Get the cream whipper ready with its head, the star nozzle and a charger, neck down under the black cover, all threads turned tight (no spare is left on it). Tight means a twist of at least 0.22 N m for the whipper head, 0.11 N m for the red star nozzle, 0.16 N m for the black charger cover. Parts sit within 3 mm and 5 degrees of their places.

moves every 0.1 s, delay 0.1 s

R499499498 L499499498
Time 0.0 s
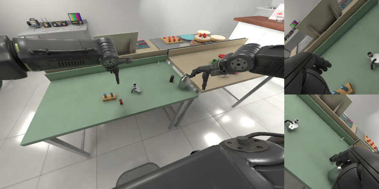C548 R572584342500600500468500595081t513490603i518589604m503590605r489590602l476588586e619523258 L466583351500600500532500405081t513510603i518411604m503410605r489410602l476412586e417526278 E482548

B501498500
B503493498
B506485497
B509477495
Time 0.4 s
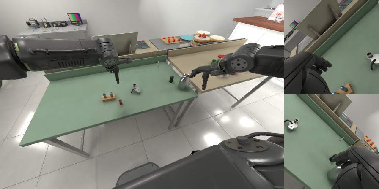C548 R572583342500600500468500595081t513490603i518589604m503590605r489590602l476588586e620523259 L466583351500600500532500405081t513510603i518411604m503410605r489410602l476412586e418526279 E482548

B513470493
R503501501 L503500501 B515463491
B518457491
B520451490
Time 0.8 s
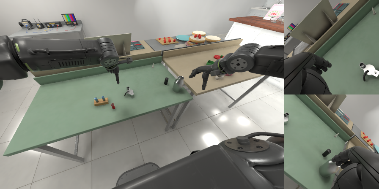C548 R572584342500600500468500595081t513490603i518589604m503590605r489590602l476588586e620523259 L466583351500600500532500405081t513510603i518411604m503410605r489410602l476412586e417526278 E482548

B522447488
B523443487
B524440487
B525437486
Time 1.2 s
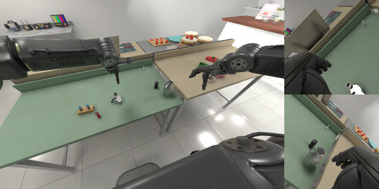C548 R572584342500600500468500595081t513490603i518589604m503590605r489590602l476588586e620523258 L466583351500600500532500405081t513510603i518411604m503410605r489410602l476412586e417526278 E482548

B526436486
B526436486
B526437486
B525438486
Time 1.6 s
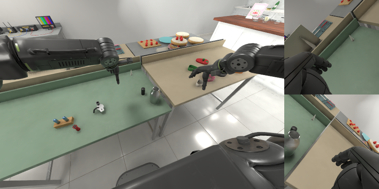C548 R572584342500600500468500595081t513490603i518589604m503590605r489590602l476588586e619523258 L466583351500600500532500405081t513510603i518411604m503410605r489410602l476412586e417526278 E482548

B524440487
B523444488
B521448488
B519453489
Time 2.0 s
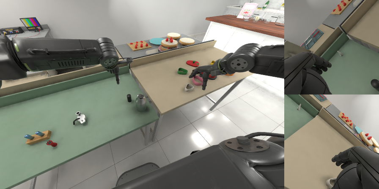C549 R572584342499600500468500595081t513490603i518589604m503590605r489590602l476588586e619523258 L465583351500600500532500405081t513510603i518411604m503410605r489410602l476412586e416526277 E482548

B517459491
B515466493
B511472494
B508479495
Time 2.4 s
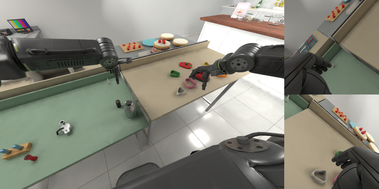C549 R572584342500600500468500595081t513490603i518589604m503590605r489590602l476588586e618523257 L465583351500600500532500405081t513510603i518411604m503410605r489410602l476412586e416526277 E482548

B505487497
hold
hold
hold
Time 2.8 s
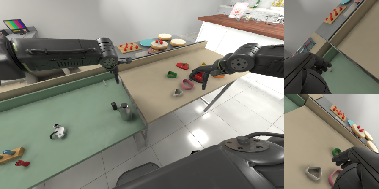C548 R572584342500600500468500595081t513490603i518589604m503590605r489590602l476588586e619523258 L465583351500600500532500405081t513510603i518411604m503410605r489410602l476412586e416526277 E482548

B500500500 E508500
E531500
E565500
E598500
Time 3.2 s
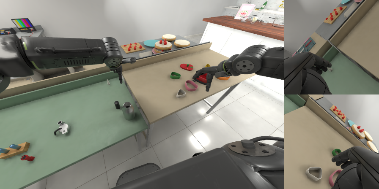C548 R583584335500600500478500598081t513490603i518589604m503590605r489590602l476588586e622523246 L478583354500600500522500402081t513510603i518411604m503410605r489410602l476412586e422526286 E488548

E621500
E627500
E615500
E586500
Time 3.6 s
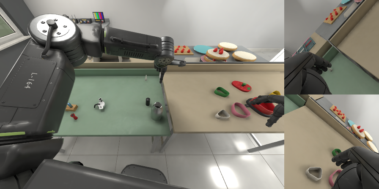C548 R625584282500600500528500596081t513490603i518589604m503590605r489590602l476588586e616523186 L542583350500600500472500404081t513510603i518411604m503410605r489410602l476412586e461526317 E517548

hold
hold
hold
hold
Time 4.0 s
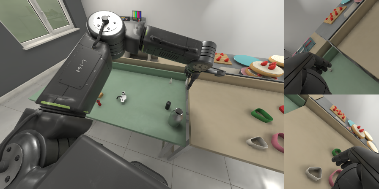C548 R632584260500600500544500590081t513490603i518589604m503590605r489590602l476588586e607523167 L563583341500600500456500410081t513510603i518411604m503410605r489410602l476412586e477526323 E526548

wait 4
Lr500504501
Li501500500m501500500r500524499l501513505
Li502500500r501551481l504539502
Lm502500500r502550460l506553481
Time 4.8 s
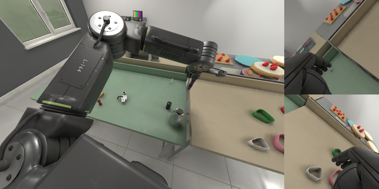C548 R632584260500600500544500590081t513490603i518589604m503590605r489590602l476588586e607523167 L563583341500600500456500410081t513510603i518411604m504410605r489426603l477420589e477526323 E527548

Lr503529456l504540462
Ll503516464
Ll501502482
hold
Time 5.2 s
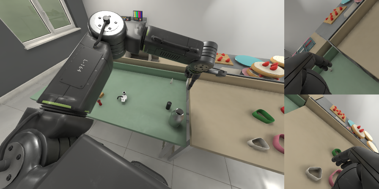C548 R632584260500600500544500590081t513490603i518589604m503590605r489590602l476588586e607523167 L563583341500600500456500410081t513511603i520411604m505410605r492466557l482468554e477526323 E527548

R496499501501500501500 L495501500t500496501i500507501m500504500r500500499l500500497
R489499506503501504500 L487504502500502500500t500495501m500505500
R477499514506503509500 L474509506500504500500t500496501m500505500l500499498
R462499525509505515500 L459515510500507500500t500496501m500501500
